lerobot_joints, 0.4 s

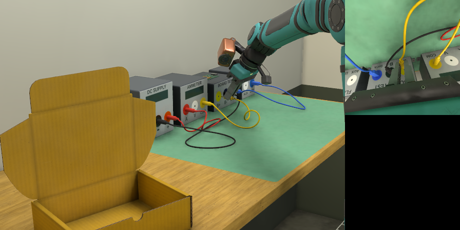R joints 32 8 100 28 50 -56, 736 -322 908, 52 9 -85, -17 98 0, 10. Base. Camera -362 971 1340, 70 -66 -28, -69 -72 -2
{"j1.pos": 31.9, "j2.pos": 8.5, "j3.pos": 100.1, "j4.pos": 27.8, "j5.pos": 50.4, "j6.pos": -55.7, "grip.pos": 9, "forward.pos": 0.0, "left.pos": 0.0, "turn_left.pos": 0.0}

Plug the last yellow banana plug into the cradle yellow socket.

{"j1.pos": 31.4, "j2.pos": 9.0, "j3.pos": 99.5, "j4.pos": 27.6, "j5.pos": 50.2, "j6.pos": -55.1, "grip.pos": 0, "forward.pos": 0.2, "left.pos": 0.0, "turn_left.pos": 0.0}
